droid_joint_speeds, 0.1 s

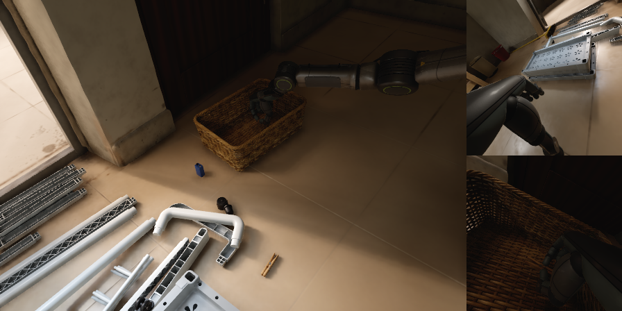R joints 37 44 35 23 -53 43, 712 -746 36, 8 15 -99, 51 -86 -8, 1, tips 21 41 128, 22 67 130, 8 54 75, -12 51 67, -26 49 61. L joints 27 15 126 12 -114 15, 593 264 229, 0 0 -100, -100 0 0, 114, tips 18 13 147, 25 -124 148, 5 -125 149, -15 -125 145, -33 -123 122. Torso joints 17. Camera 785 284 870, 3 -72 -69, -99 6 -10

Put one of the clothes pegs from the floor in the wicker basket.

[0.08, -0.04, -0.24, 0.00, 0.17, -0.06, 1.00, 0.000, 0.000, 0.000, -0.005, 0.009, 0.005, 0.000, 0.000, 0.000, 0.000, 0.000, 0.000, 0.000, 0.000, 0.000, 0.00, 0.00, 0.00, 0.00, 0.00, 0.00, 0.00, 0.000, 0.000, 0.000, 0.000, 0.000, 0.000, 0.000, 0.000, 0.000, 0.000, 0.000, 0.000, 0.000, 0.000, 0.000, 0.000]
